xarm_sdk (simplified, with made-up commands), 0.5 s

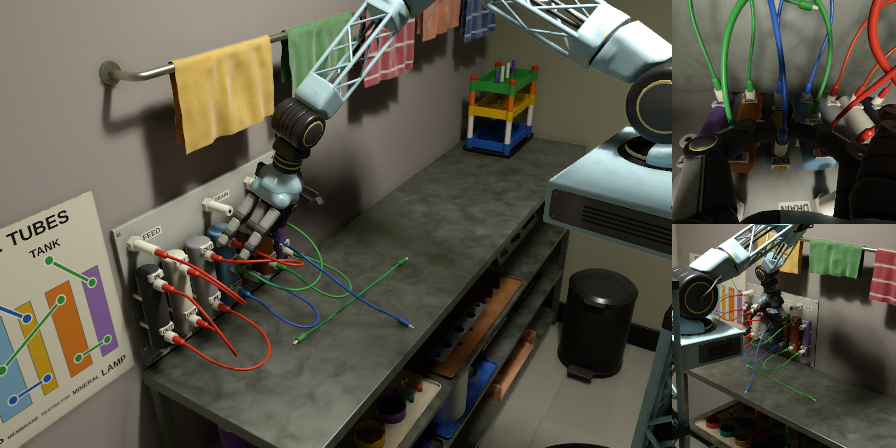R 726 409 223, 31 14 -94, -20 98 8, 17, tips 0 -21 158, 30 121 160, 0 19 160, -30 119 162. Base. Camera -222 1161 867, 62 -64 -46, -73 -68 -4
arm.set_servo_cartesian([725.9, 409.2, 222.6, 175.0, 19.6, -169.9])
arm.set_gripper_position(93)
arm.move_thumb(0.0, -20.9, 157.7)
arm.move_index(30.3, 121.4, 159.9)
arm.move_middle(0.0, 19.1, 160.2)
arm.move_ring(-30.3, 118.5, 162.5)
base.move(0.0, 0.0, 0.0)

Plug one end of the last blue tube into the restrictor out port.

arm.set_servo_cartesian([652.9, 380.6, 235.5, 175.3, 12.1, -138.3])
arm.set_gripper_position(95)
arm.move_thumb(0.0, -21.4, 158.4)
arm.move_index(30.3, 131.8, 149.4)
arm.move_middle(0.0, 18.8, 160.1)
arm.move_ring(-30.3, 124.9, 156.5)
base.move(0.4, 0.0, 0.0)
